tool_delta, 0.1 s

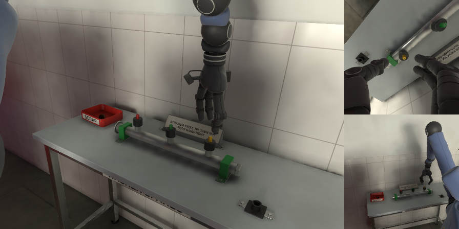R 128 308 681, 5 100 7, -22 -6 97, 60, tips 0 -42 177, 15 40 178, -15 41 178. Base. Camera 1293, 1 40 92, 100 -4 0

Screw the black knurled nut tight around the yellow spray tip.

R514486481490489500501t500500500i500500500m500500500 B500500500
